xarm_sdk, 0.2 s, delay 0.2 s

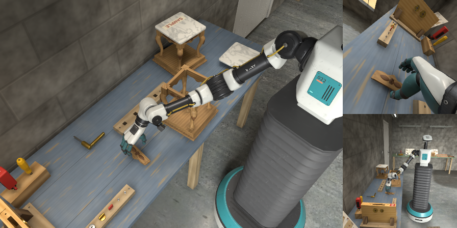R 538 -490 69, 0 0 -100, 100 2 0, 75, tips 15 2 125, 21 91 126, 4 92 125, -13 92 121, -27 90 109. Base. Camera 907 169 1268, -41 -46 -79, -75 67 0
arm.set_servo_cartesian([537.7, -489.8, 69.2, 180.0, -0.2, 90.9])
arm.set_gripper_position(664)
arm.move_thumb(14.8, 1.7, 124.8)
arm.move_index(20.8, 91.3, 125.6)
arm.move_middle(3.8, 92.1, 125.2)
arm.move_ring(-12.6, 92.2, 121.3)
arm.move_little(-27.1, 90.2, 108.8)
base.move(0.0, 0.0, 0.0)

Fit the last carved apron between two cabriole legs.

arm.set_servo_cartesian([540.0, -489.9, 17.5, 179.9, -0.1, 90.9])
arm.set_gripper_position(666)
arm.move_thumb(14.8, 1.6, 124.8)
arm.move_index(20.8, 92.2, 125.6)
arm.move_middle(3.8, 92.3, 125.2)
arm.move_ring(-12.6, 92.8, 121.3)
arm.move_little(-27.9, 93.7, 107.3)
base.move(0.1, 0.1, 0.0)
